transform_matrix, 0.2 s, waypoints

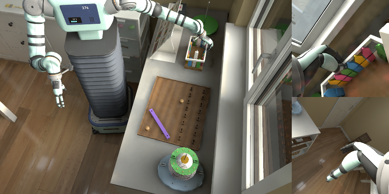R 455 -100 338, 0 0 -100, 100 0 0, 81, tips 13 -10 103, 18 89 104, 3 90 105. L -31 760 119, 0 2 -100, -31 -95 -2, 4, tips 13 -30 105, 18 -46 106, 3 -47 105. Base. Camera 1124 334 1405, -52 -1 -85, 3 100 -3
right matrix: 0.000 1.000 -0.001 0.455 1.000 0.000 -0.002 -0.100 -0.002 -0.001 -1.000 0.338; gripper: 0.081; thumb: 0.013 -0.010 0.103; index: 0.018 0.089 0.104; middle: 0.003 0.090 0.105
left matrix: 0.951 -0.308 0.001 -0.031 -0.308 -0.951 0.023 0.760 -0.006 -0.022 -1.000 0.119; gripper: 0.004; thumb: 0.013 -0.030 0.105; index: 0.018 -0.046 0.106; middle: 0.003 -0.047 0.105
base: 0.000 0.000 0.000

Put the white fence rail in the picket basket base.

left matrix: 0.951 -0.308 0.001 -0.031 -0.308 -0.951 0.022 0.760 -0.006 -0.022 -1.000 0.115; gripper: 0.000; thumb: 0.014 -0.048 0.098; index: 0.017 -0.035 0.101; middle: 0.004 -0.041 0.102
